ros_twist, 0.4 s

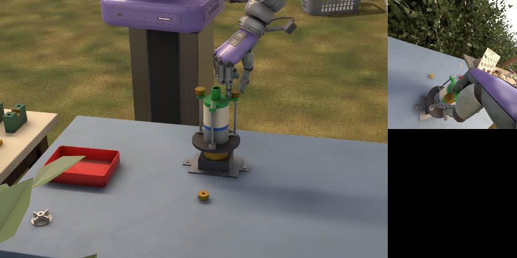R 535 443 1001, 0 1 -100, 83 -56 0, 8, tips 15 29 122, 15 66 123, 6 36 86, -9 31 79, -18 32 70. Base. Camera 1735 777 1561, -83 -30 -47, -33 94 -2

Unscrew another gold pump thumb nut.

twist: {linear: {x: 0.001, y: -0.001, z: 0.001}, angular: {x: 0.01, y: 0.00, z: 0.27}}
gripper: {position: 0.000}
thumb: {thumb_x: 0.005, thumb_y: 0.056, thumb_z: -0.018}
index: {index_x: 0.009, index_y: -0.041, index_z: -0.011}
middle: {middle_x: 0.003, middle_y: -0.005, middle_z: -0.011}
ring: {ring_x: 0.000, ring_y: -0.002, ring_z: -0.009}
little: {little_x: 0.005, little_y: -0.003, little_z: -0.012}
cmd_vel: {linear: {x: 0.000, y: 0.000}, angular: {z: 0.000}}
